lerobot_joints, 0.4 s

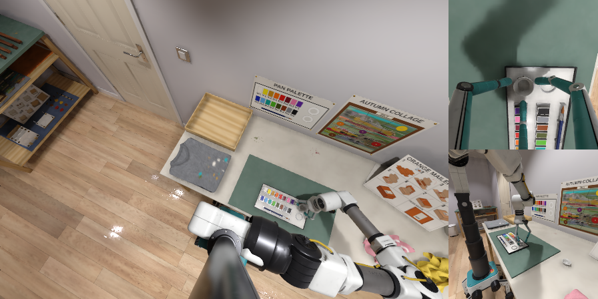R joints 30 79 -70 109 -116 58 67, 298 -378 848, 0 0 -100, -86 51 0, 53, tips 0 -33 199, 29 16 200, -29 16 199. Torso joints 540. Base. Camera 24 11 2039, 33 15 -93, 40 -92 -1
{"j1.pos": 29.9, "j2.pos": 78.7, "j3.pos": -69.9, "j4.pos": 109.1, "j5.pos": -116.1, "j6.pos": 57.8, "j7.pos": 66.9, "grip.pos": 30, "thumb_x.pos": 0.0, "thumb_y.pos": -32.7, "thumb_z.pos": 199.0, "index_x.pos": 28.6, "index_y.pos": 16.3, "index_z.pos": 199.6, "middle_x.pos": -28.6, "middle_y.pos": 16.3, "middle_z.pos": 199.4, "t1.pos": 540.5, "forward.pos": 0.0, "left.pos": 0.0, "turn_left.pos": 0.0}

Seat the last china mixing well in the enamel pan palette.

{"j1.pos": 30.3, "j2.pos": 79.4, "j3.pos": -69.5, "j4.pos": 109.4, "j5.pos": -115.2, "j6.pos": 58.1, "j7.pos": 66.2, "grip.pos": 37, "thumb_x.pos": 0.0, "thumb_y.pos": -39.3, "thumb_z.pos": 200.0, "index_x.pos": 33.7, "index_y.pos": 19.5, "index_z.pos": 199.6, "middle_x.pos": -33.7, "middle_y.pos": 19.5, "middle_z.pos": 199.4, "t1.pos": 540.4, "forward.pos": 0.0, "left.pos": -0.1, "turn_left.pos": 0.0}
